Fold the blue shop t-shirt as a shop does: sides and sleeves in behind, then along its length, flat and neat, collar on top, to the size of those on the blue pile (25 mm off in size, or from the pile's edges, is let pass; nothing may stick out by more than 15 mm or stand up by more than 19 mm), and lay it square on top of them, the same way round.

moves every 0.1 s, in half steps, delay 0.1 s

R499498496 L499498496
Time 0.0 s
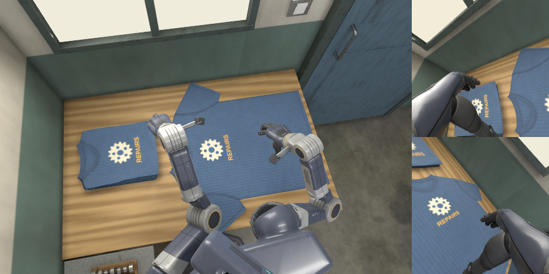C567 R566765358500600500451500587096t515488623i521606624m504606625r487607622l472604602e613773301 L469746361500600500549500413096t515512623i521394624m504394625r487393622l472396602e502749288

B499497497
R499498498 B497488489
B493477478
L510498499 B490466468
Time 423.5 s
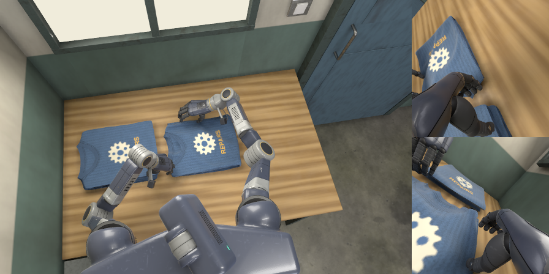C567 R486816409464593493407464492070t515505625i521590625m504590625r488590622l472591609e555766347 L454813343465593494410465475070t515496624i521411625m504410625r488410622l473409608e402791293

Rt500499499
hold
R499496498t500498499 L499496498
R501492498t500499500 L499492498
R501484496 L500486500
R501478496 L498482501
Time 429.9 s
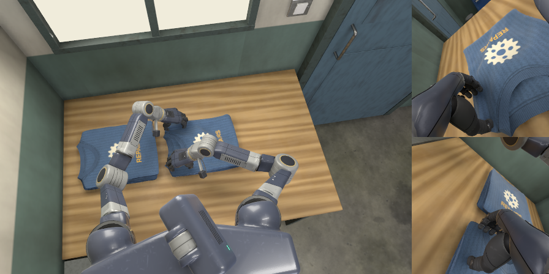C567 R478817350500600500400500491060t515509624i521584625m504584625r488585622l472587610e578771335 L469817399499600500403499474060t515490624i521415625m504415625r488415622l473417611e417772324

hold
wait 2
R501500498 L499500498
R501502498 L499502498
R499504498 L499504498
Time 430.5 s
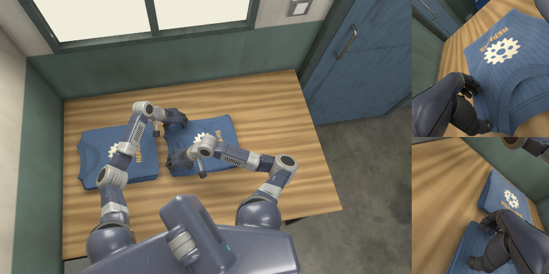C567 R478817350500600500400500491060t515509624i521584625m504584625r488585622l472587610e578771334 L469818400499600500403499474060t515490624i521415625m504415625r488415622l473417611e417772324

R499504498 L499506498
R499506498 L501506498
R499506498 L501506498
R499506498 L499506496
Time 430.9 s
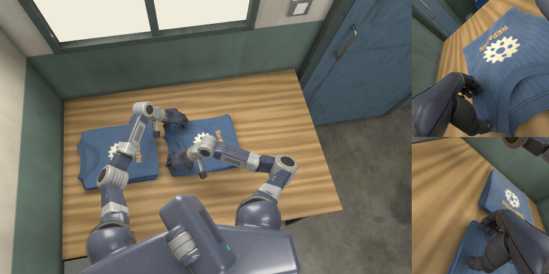C567 R478819350500600500400500491060t515509624i521584625m504584625r488585622l472587610e578772334 L469819400499600500403500474060t515490624i521415625m504415625r488415622l473417611e417772324

R499506498 L499506496
R499506498 L498508499
R499506498 L499508498
R499506498 L499508498
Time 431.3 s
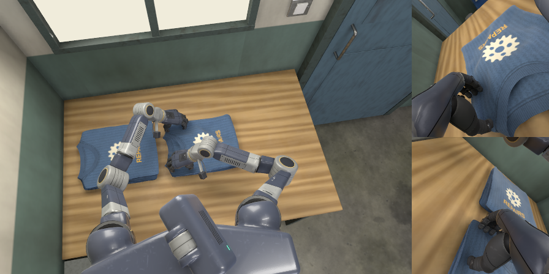C567 R478820350500600500400500491060t515509624i521584625m504584625r488585622l472587610e578772333 L469821400500600500403500474060t515490624i521415625m504415625r488415622l473417611e418773324

R499506498 L499506498
R499506498499500498500 Li500501500
Rm500501500 L499506498
R500504500i501500500
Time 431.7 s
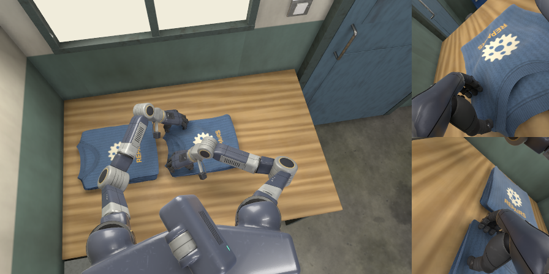C567 R478821350500600500400500491060t515509624i521584625m504584625r488585622l472587610e577773333 L470821400500600500403500474060t515490624i521416625m504416625r488415622l473417611e418773324

L497506497
R499506498m501501500 L497508497
Rt499501501 Lt500501501
L499508498
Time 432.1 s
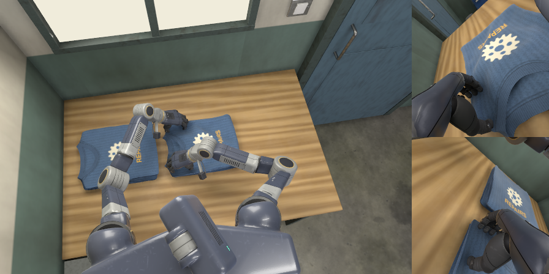C567 R478821350500600500400500491060t515509624i521584625m504584625r488585622l472587610e577773333 L470821400500600501403500474060t515491624i521416625m504416625r488415622l473417611e418773324

Rm500501501
Lt501500500
Ri500501500m500501501 L497508497t501501500i500501500r500502500
Rt500502500i500498500m500499500r500494500l500494500 Lt500495500i500504500m500501500r500506500l499503498
Rt500507499i500495500m500498500l500493500 Lt500490499i500506500m500503500r500506500
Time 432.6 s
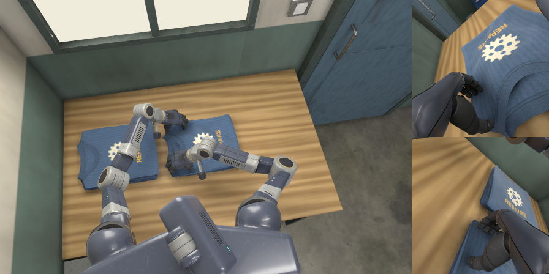C567 R478821350500600500400500491060t515509625i521584625m504584625r488585622l472587610e577773334 L470822400500600501403501474060t515491625i521416625m504416625r488416622l473417611e418773324

Rt501512499i499493500m500497500 L497506497t501488499i500507500m500504500r500505500l500504498
Rt500510499m500497500r500497500l500497499 Lt501493499i500507500m500504500r500504500l500502499
Ri500495500m500496500r500495500l500497500 Lt500497500i500507500m500505500r500506500l500504500
Rt500504500m500496500r500494500l500496500 Lm500505500r500506500l500505500
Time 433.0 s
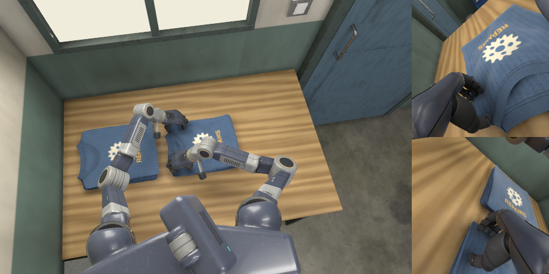C567 R478821350500600500400500491050t515515624i521579625m504581625r488579622l473579609e577773334 L470822400500600501403501474046t516481624i521420625m504420625r488423622l473421609e418773324

Rt500503500r500495500l500496500 Lt500501500l500505500
Rt500502500i500498500r500496500l500496500 Lr500503500l500504500
Rm500498500 Lm500502501r500502500
Rt500502500
Rl500499500 Lt500501500m500502500r500501500
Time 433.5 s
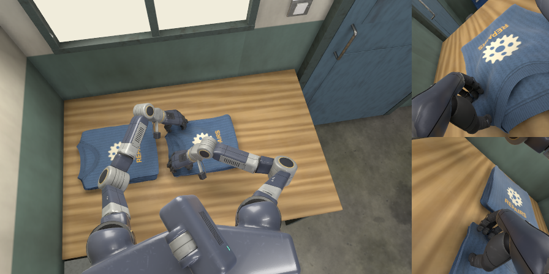C567 R478821350500600500400500491047t515515624i521576625m504577625r488572622l473574609e577773334 L470821400500600501403501474045t515483624i521423626m504424625r488430622l473428609e418773324

Rt500502500r500499500 Lr500501500l500501500
hold
hold
Rt500501500
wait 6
Rt501510499i500495499m500497500 Lt500492499i500507499m500503500
Rt502523496i500488498m500493499 Lt501479496i499514498m500507499
Rt503536490i499482496m500490498r500499500l500499500 Lt503466490i499520495m500510497
Rt503536487i499481495m500489497r500496500l500497500 Lt503467488i499520495m500512497r500503500l500503500
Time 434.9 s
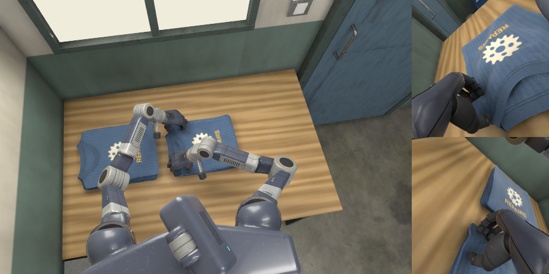C567 R478821350500600500400500491038t515520624i521572625m504575625r488572622l473573609e577773334 L470822400500600501403500474034t515476623i521428625m504427625r488430622l472429609e418773324

Rt503527490i500484496m500489498r500494500l500494500 L497506497t503476490i500517495m500510498r500506500l500505500
R501504498i500484496m500490499r500493500l500493500 L498506499t502483493i500516496m500509499r500506500l500506500
R501506498i500483495m500491499r500494500l500494500 Lt502483492i500517495m500509498r500505500l500506500
Rt502520491i499481494m500490498r500493499l500494500 L497508497t502481492i499518495m500510498r500505500l500505500
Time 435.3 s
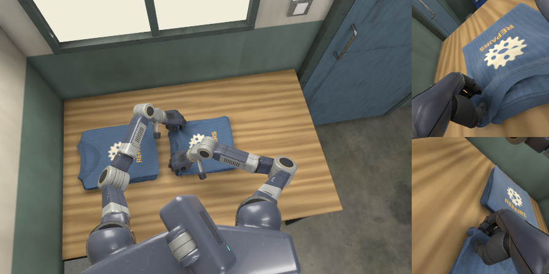C567 R478822350500600500400500491009t516541619i521564624m504566624r488567622l472568609e577773333 L470822400500600500403500474008t517458619i521436624m504435624r488435622l472433609e418773324

Rt502521490i499481493m500490497r500494499l500495500 Lt502480490i499518494m501510497r500505500l500504500
Ri499481493m500490497r500495499 L495508497t502479490i499519494m501510497l500503500
Rt503522489i500480493m501490497r500495500l500498500 Lt503477489i499520493m501511497r500504500l500503500
Ri500480493l500498500
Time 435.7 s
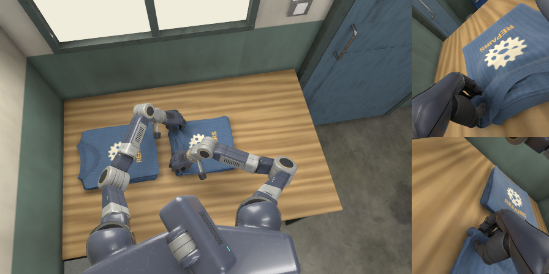C567 R478822350500600500400500491007t516541620i520563625m504563624r487562622l472561609e577773333 L470822400500600501403501474006t517459620i521438625m504438624r488441622l472439609e418773324

Rt503523489i499480493m501490497 Lt503476488m500511496r500503499l500503500
Rt503524488i498479492m500490496r500496499l500498500 Lt503475488i500520492m500511496r500503499
Rm500490496r500496499 Li500521492r500503499l500502500
Rt503525488m500489496r500496499l500498500 Lm501511496
Rr501496499 Lt503474487r500503500l500501500
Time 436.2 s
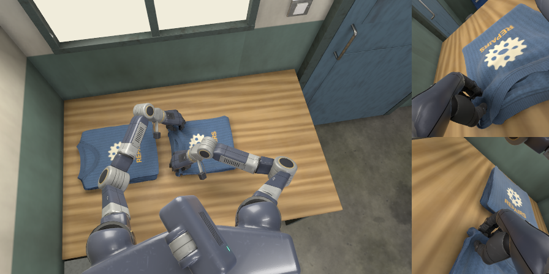C567 R478822350500600500400500491006t516540621i519562625m504561624r487560623l472559610e577773333 L470821400500600501403501474005t517459621i520439625m504439625r487443622l472443609e418773324

Ri501478492r501496499 Li500522492m501512496l500502500
Rt503526488r501496499l500499500
Rt503526487m501489496r500495499 Lt502473486i498522491m500512495r500503499
Rt503527487i498477491m501488496l500498500 Lt501471485i494521491m500513495r500504499l501502500
Rr501492497 Lt501470485i494521491
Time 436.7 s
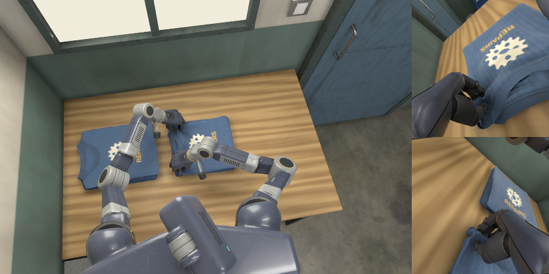C567 R478821350499600500400499491006t517540621i523562626m504561625r487559623l472558610e577773333 L470821400500600501403501474005t519460622i526441626m504441626r487445622l472445609e418773324

Rr501492497
Rt502528486m500488495r501492497l501498499 Li501523491r501503499l500501500
hold
L497510497498500501500t503470484i499524490m501513494l500501500
